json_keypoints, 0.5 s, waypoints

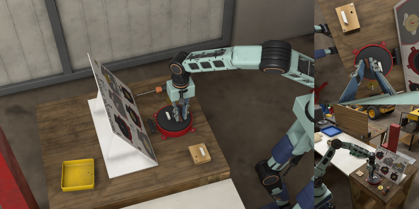R 544 -190 67, 0 0 -100, 100 2 0, 20. Base. Camera 886 922 1434, -14 -65 -75, -97 26 -4
{"arm": {"points": [544.6, -190.1, 187.0, 524.5, -190.0, 67.0, 564.1, -189.2, 67.0]}, "base": [0.0, 0.0, 0.000]}

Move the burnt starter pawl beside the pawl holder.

{"arm": {"points": [544.6, -190.2, 181.5, 534.5, -189.9, 61.5, 554.5, -189.6, 61.5]}, "base": [-0.2, -0.1, 0.000]}
